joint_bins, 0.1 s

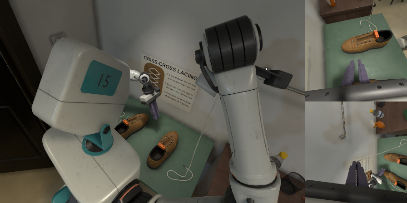R joints 157 36 -76 75 -76 108 -41, 378 -203 683, 79 17 -60, -61 9 -78, 4. L joints 109 41 -109 93 -56 62 139, 498 93 157, 1 -47 -88, -100 -9 4, 13. Torso joints 299. Base. Camera -52 -315 924, 56 46 -68, 70 -71 9

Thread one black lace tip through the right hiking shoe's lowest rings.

128 128 128 128 128 128 128 0 128 128 128 128 128 128 128 27 128 128 128 128
